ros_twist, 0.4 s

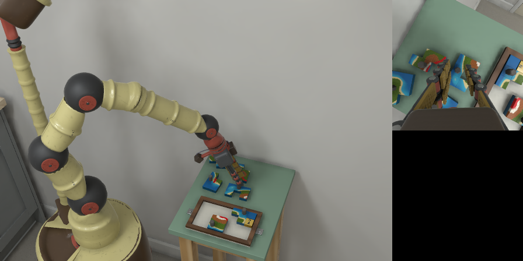R 544 -82 66, 37 -12 -92, -30 -95 0, 30. Camera -57 -1113 1313, 30 70 -65, 90 -44 -5

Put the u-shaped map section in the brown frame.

twist: {linear: {x: 0.005, y: -0.002, z: -0.050}, angular: {x: 0.01, y: 0.02, z: 0.00}}
gripper: {position: 0.030}
